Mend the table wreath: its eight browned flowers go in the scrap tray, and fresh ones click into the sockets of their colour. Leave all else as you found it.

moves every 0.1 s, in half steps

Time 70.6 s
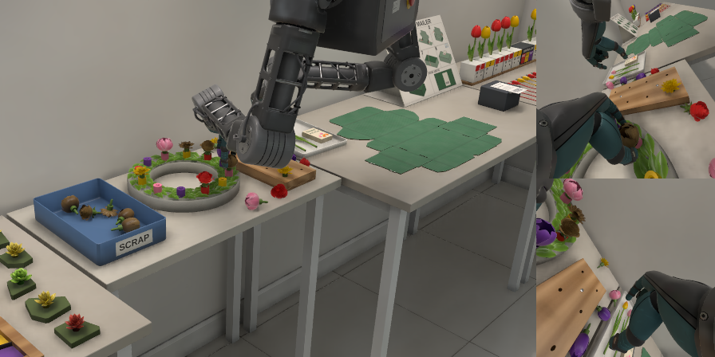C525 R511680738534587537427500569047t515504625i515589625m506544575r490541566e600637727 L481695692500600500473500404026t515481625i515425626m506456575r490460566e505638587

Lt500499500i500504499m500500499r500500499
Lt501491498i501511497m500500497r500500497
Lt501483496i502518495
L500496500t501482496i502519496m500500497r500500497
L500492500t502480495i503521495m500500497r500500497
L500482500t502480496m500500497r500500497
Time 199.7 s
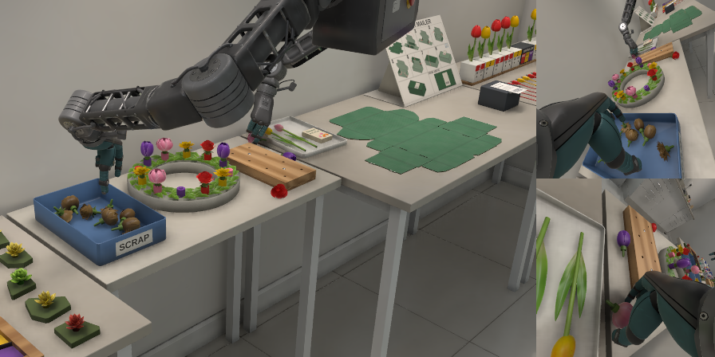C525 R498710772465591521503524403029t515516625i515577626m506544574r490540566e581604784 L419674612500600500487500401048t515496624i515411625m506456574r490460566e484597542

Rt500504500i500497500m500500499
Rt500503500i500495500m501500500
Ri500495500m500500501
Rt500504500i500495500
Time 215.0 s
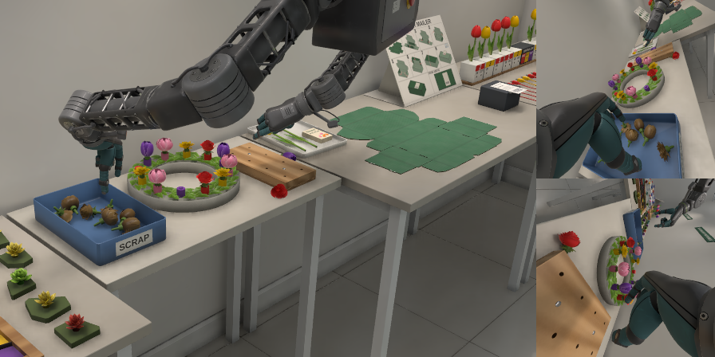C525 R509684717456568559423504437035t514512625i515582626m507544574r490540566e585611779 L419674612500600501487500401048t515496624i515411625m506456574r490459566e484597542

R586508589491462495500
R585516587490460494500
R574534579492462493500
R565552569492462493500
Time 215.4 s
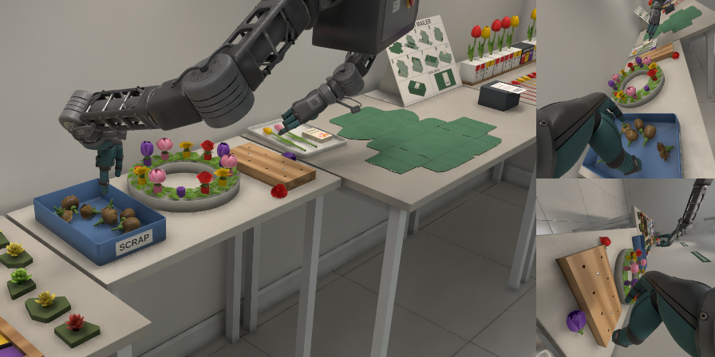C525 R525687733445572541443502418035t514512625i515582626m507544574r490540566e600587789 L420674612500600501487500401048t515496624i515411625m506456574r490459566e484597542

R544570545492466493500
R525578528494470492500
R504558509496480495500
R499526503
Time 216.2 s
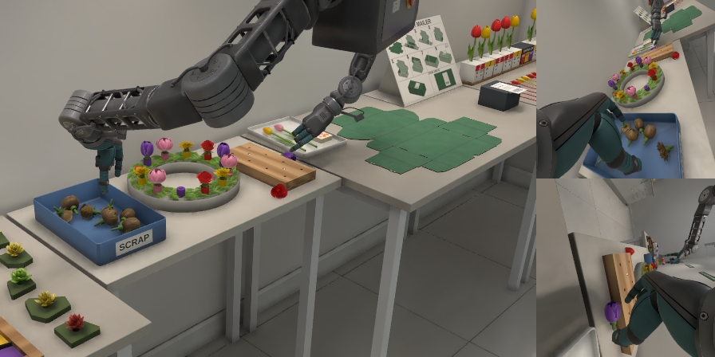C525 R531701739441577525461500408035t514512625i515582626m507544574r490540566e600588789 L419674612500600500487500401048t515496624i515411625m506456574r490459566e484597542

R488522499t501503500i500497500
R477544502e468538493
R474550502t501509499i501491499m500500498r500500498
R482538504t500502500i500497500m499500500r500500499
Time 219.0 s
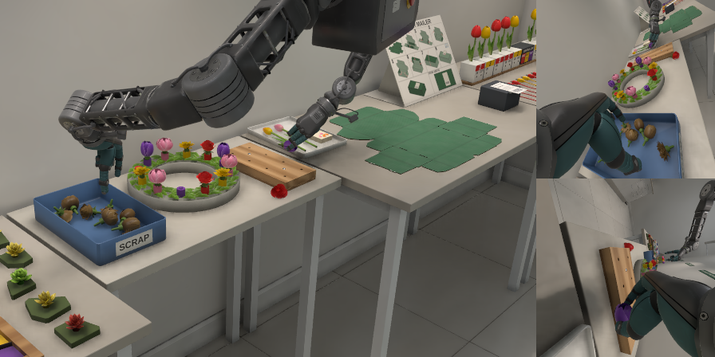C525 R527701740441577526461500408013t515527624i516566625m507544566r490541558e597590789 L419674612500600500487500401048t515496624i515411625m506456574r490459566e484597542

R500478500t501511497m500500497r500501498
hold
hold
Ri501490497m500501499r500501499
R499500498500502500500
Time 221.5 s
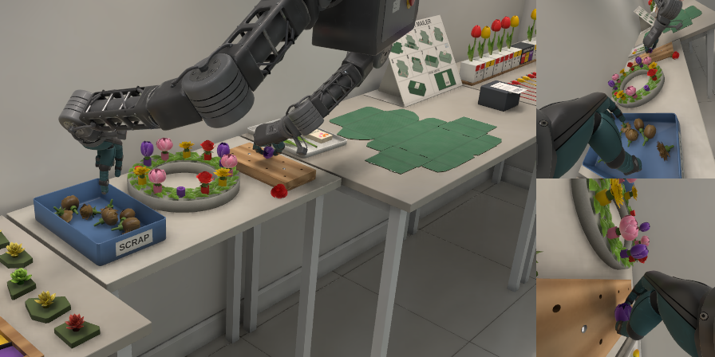C525 R509701721509575565401500514013t515527624i515566625m507545563r490542556e580631756 L419674612500600500487500401048t515496624i515411625m506456574r490459566e484597542

R498516501501524502500
hold
R501500502
hold
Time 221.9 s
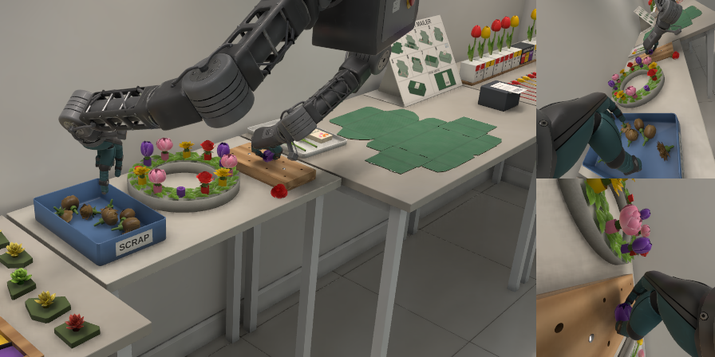C525 R510703722515575564403499525013t515527624i515566625m507545563r490542556e579633752 L420674612500600500487500401048t515496624i515411625m506456574r490459566e484597542

R498500501500500500500
R500500500t501506499i501495499 L505498515500492500500t500495500i500506500
Rt499500500i500499500 L516496546500478500500
R500496500t500498500i500502500 L525496570500468500500t500495500i500506500
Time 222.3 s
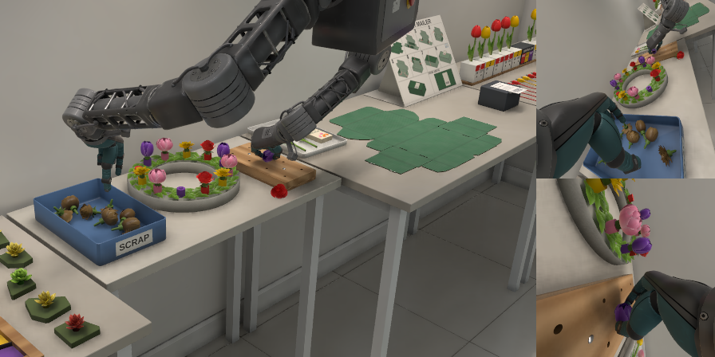C525 R509703721515575564403499525014t515526624i516566625m507545563r490542556e579633752 L421674615500600500494500400042t515493624i515415625m506456574r490460566e484597542

R500492500t500496500i500504500 L529494582500462500500t500496500i500504500
R500478500499498498500t500490500i500511500m500499503r500499502 L529492586500460500500t500496500
R500454500496494495500t500479500i500522500m500499507r500499505 L529492586500458500500t500498500i500503500
R502442513491486491500t500482500i500518500m500498507r500499506e509474549 L531494587502458499500t500495500i500507500m500500498r500500498
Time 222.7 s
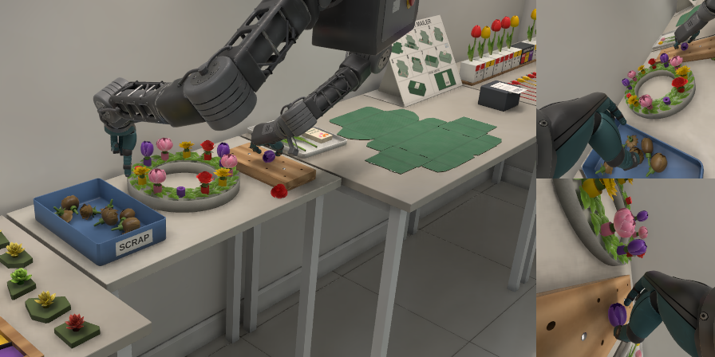C525 R509699721515576563403500523031t515515624i515579625m507544566r490541558e580632754 L426672632500600500521500402036t515489624i515419625m506456574r490459566e485599543

R504448531487478486500t500489500m500500506r500499506 L531494587502458499500t500499500i500502500m499500500r500500501
R504462549485472483500m500500505r500499505 L531492590500460500500i500498500m500500501r500500501
R507472559482470482500 L528492589500460500500
R507476564482470482500r500500502 L529492586500458500500
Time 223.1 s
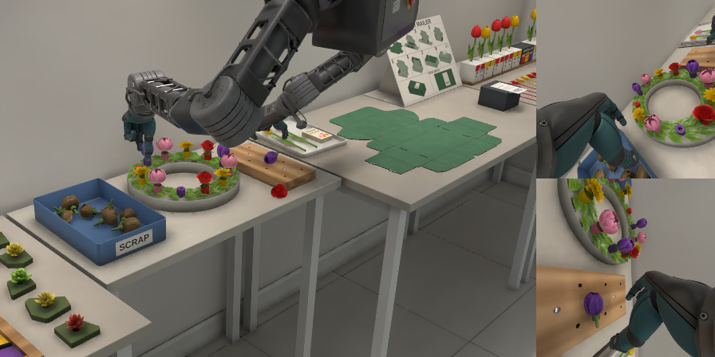C525 R510690729513580558401512505047t515504624i515589625m507543573r490540565e584622768 L432671650500600500547500412034t515487624i515420625m506456574r490459566e487611550

R507474565482470482500 L530494583500458500500
R507472564482470482500 L531494585500458500500
R506470562480472483500 L531494585498460501500
R506468562480472483500 L536496583498460501500
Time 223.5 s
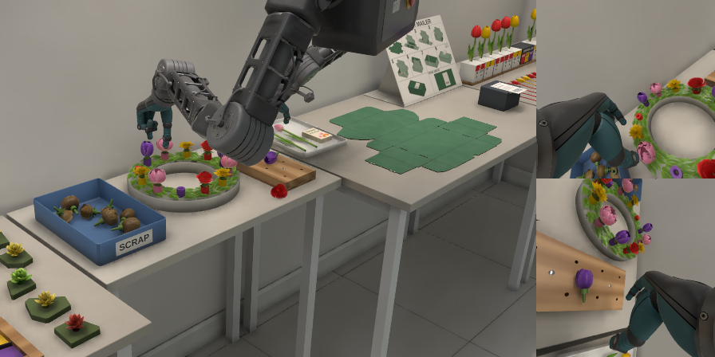C525 R511685742512586550405524482047t515504624i515589625m507543574r490540566e589606782 L438670667500600501570500429035t515488624i515420625m506456574r490459566e494627567

R505466560480470483500 L543498579500460500500
R505468560482470482500 L556504577505468497500
R505468560482472482500 L569510578512482492500
R506470562482472482500 L580514572519494489500
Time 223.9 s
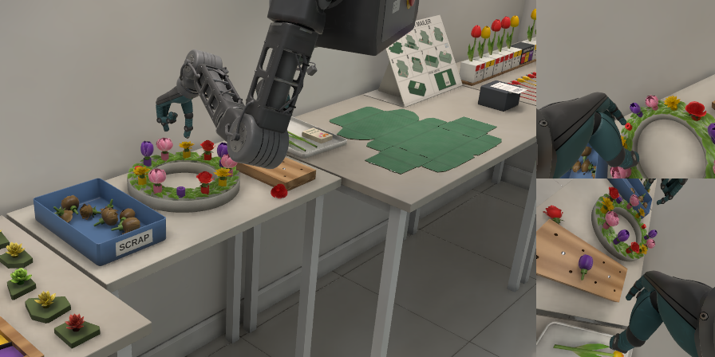C525 R513679753513590542414532459047t515504624i515589625m507543574r490540566e594589790 L449670683502600505584500446035t515488624i515420625m506456574r490459566e502637584

R506470562480470483500 L588518566522498487500
R506472562480470483500 L594522561524498486500
R506474562482472482500 L598524559524496486500
R504472558481472480500 L597524557524496486500
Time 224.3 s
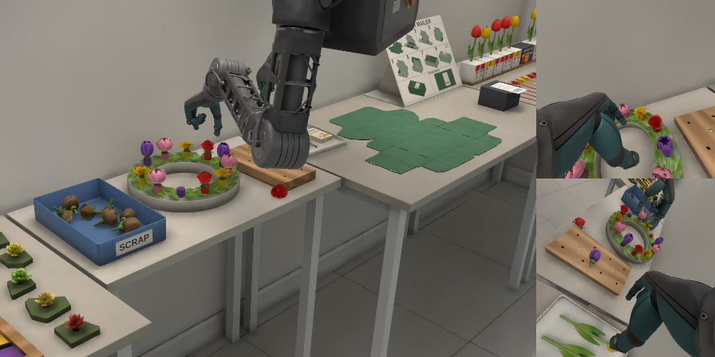C525 R514673766516593534429535439047t515504624i515589625m507543574r490540566e596578793 L468674697512597521585501448035t515488624i515420625m506456574r490459566e514640588

R504468549481470480500 L597526557524498486500
R501470533484476486500 L597526557524498486500e542500508
R501482515492486493500 L596526555524498486500e522500505
L593532554524498486500e506500504
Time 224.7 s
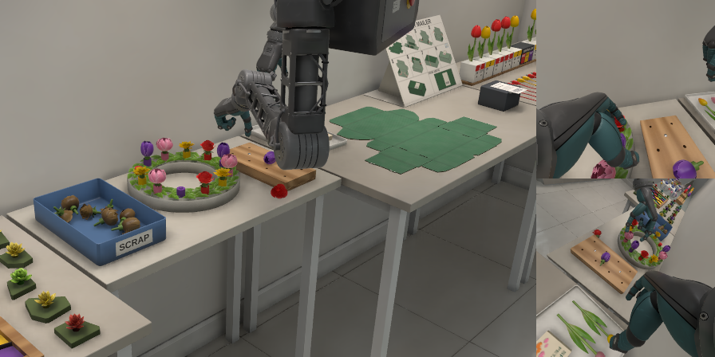C525 R514668773521594528443534425047t515504624i515589625m507543574r490540566e595576794 L488679709520591537586501450035t515488624i515420625m506456574r490459566e524641591

L590542552523498484500e519502511
L572556543522498485500e529500513
L543570524519498489500e526500507
L516564506514498493500e512498503
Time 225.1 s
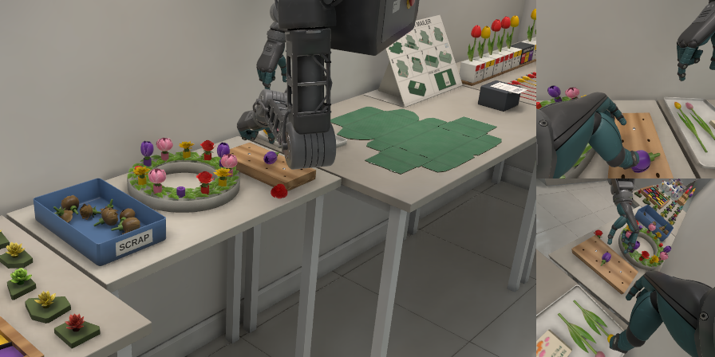C525 R514668773521594528444535425047t515504624i515589625m507543574r490540566e595576794 L503690718528582550587500451035t515488624i515420625m506456574r490459566e528641593

L501536497507498496500e502500499
hold
hold
hold
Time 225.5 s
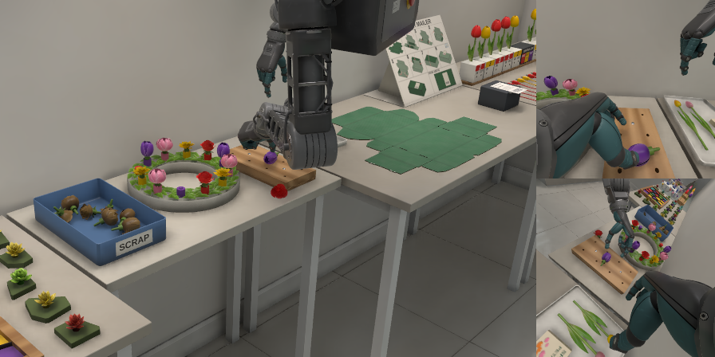C525 R514668773521594528444535425047t515504624i515589625m507543574r490540566e595576794 L503694718529580553588501452035t515488624i515420625m506456574r490459566e529641593

L511504486509500496500
L522508472515500490500
L522510472512500492500
hold
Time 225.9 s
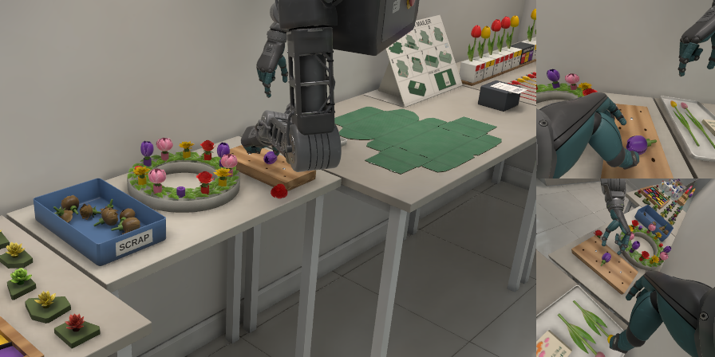C525 R514668773521594528444535425047t515504624i515589625m507543574r490540566e595576794 L506696714532575558587500452035t515488624i515420625m506456574r490459566e530640588

L501500502502500499500
hold
hold
L507518514504500498500t500497500i500503500
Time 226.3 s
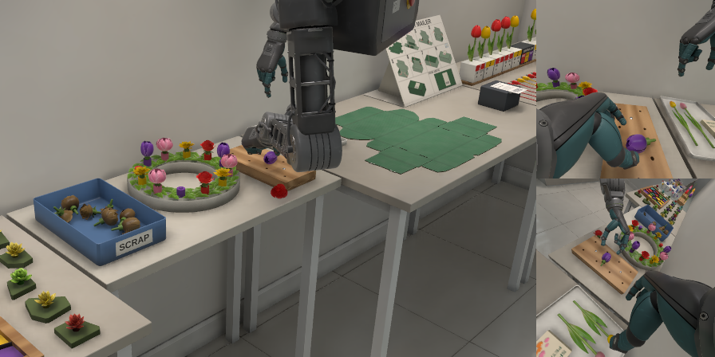C525 R514668773521594528444535425047t515504624i515589625m507543574r490540566e595576794 L506696714532574559587500452035t515488624i515420625m506456574r490459566e530640587

L512536530507502496500t501493500i501507500m500500497r500500498
L517540534t500498500i500502500m500500499r500501500
L513528527t500494500i500506500m500500498r500500498
L509514513t500501500i500499500m500500502r500500501
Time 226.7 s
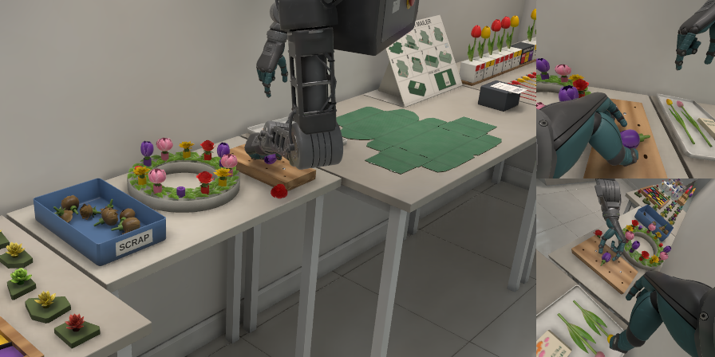C525 R514668773521594528444535425047t515504624i515589625m507543574r490540566e595576794 L509702720534572561587500451028t515483624i515424625m506456573r490460565e532641594

L502506504
Lt500502500i500497500
hold
hold
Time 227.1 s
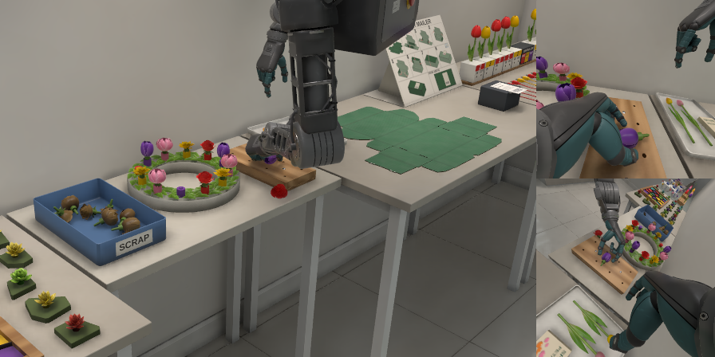C525 R514668773521594528444535425047t515504624i515589625m507543574r490540566e595576794 L509703720534572561587500451029t515484624i515423625m506456575r490460566e532641595

Lt500488500i500511500
L500500500t500487500
Lt500489500i500511500
Lt500496499i500503499m500500499
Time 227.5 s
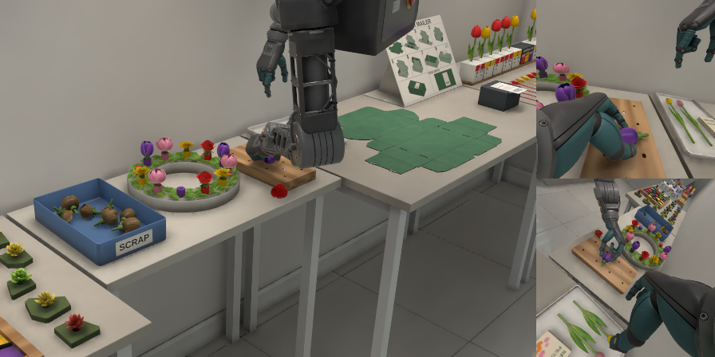C525 R514668773521594528444535425047t515504624i515589625m507543574r490540566e595576794 L509703720534572561587500451017t515475625i515431626m506456575r490460566e532641595

Lt501490497i502510497m500500497r500500497
Lt501483495i502517495
L500496500m500500497r500500497
L500490500t502482495i502518495m500500497r500500497
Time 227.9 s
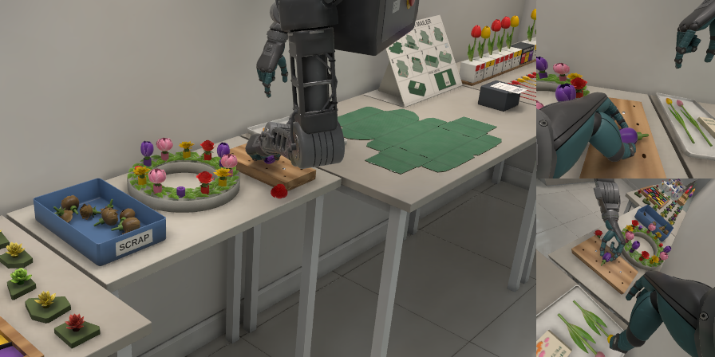C525 R514668773521594528444535425047t515504624i515589625m507543574r490540566e595576794 L509702720534572561587500451014t515474624i515433625m507456571r490460563e532641595

L500480500m500500497r500500497
L500468500m500500497r500500497
L500458500m500500497r500500497
L500452500
